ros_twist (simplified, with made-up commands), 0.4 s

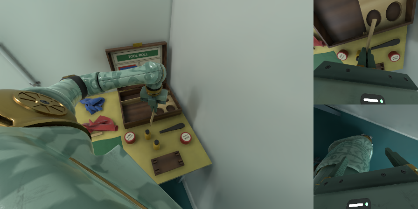R 186 -193 606, 0 0 -100, 0 -100 0, 110. L 398 313 914, -1 0 -100, 49 -87 0, 3. Base. Head 41 49. Camera 119 52 1386, 50 43 -75, 66 -75 0

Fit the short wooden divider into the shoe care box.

right_twist: {linear: {x: 0.000, y: 0.000, z: 0.000}, angular: {x: 0.00, y: 0.00, z: 0.00}}
right_gripper: {position: 0.110}
left_twist: {linear: {x: 0.062, y: 0.096, z: -0.002}, angular: {x: 0.00, y: 0.00, z: 0.61}}
left_gripper: {position: 0.000}
cmd_vel: {linear: {x: 0.000, y: 0.000}, angular: {z: 0.000}}
head: {pan: 0.00, tilt: 0.00}
